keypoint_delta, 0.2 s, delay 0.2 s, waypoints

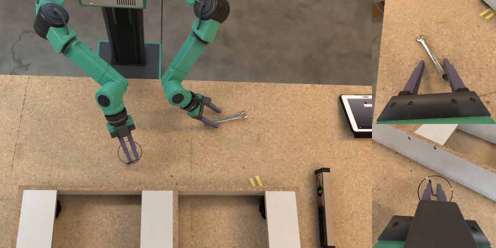R -76 1185 269, 30 70 -65, -91 0 -42, 13. L 227 1266 439, 73 67 -14, -19 1 -98, 50. Camera 1281, 8 95 31, 100 -9 0

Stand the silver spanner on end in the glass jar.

R499471499502500501502501502 L500500509501500500499500501
